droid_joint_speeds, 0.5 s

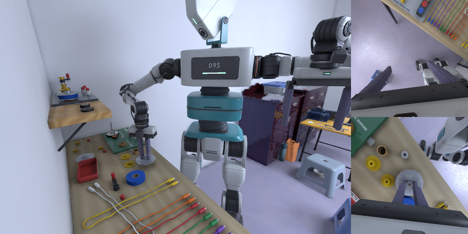R joints -18 64 -12 134 52 -88 43, 250 -321 52, -1 0 -100, -2 100 1, 24. L joints 99 72 -79 123 -76 105 -127, 349 311 318, 0 0 -100, 0 -100 0, 128. Torso joints 390. Base. Camera 935 51 515, -91 -27 -32, -28 96 -3

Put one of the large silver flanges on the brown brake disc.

[-0.82, 0.03, 0.86, -0.01, 0.15, 0.16, 0.40, 0.88, 0.00, 0.00, 0.00, 0.00, 0.00, 0.00, 0.00, 0.00, 0.001, 0.000, 0.000, 0.000]
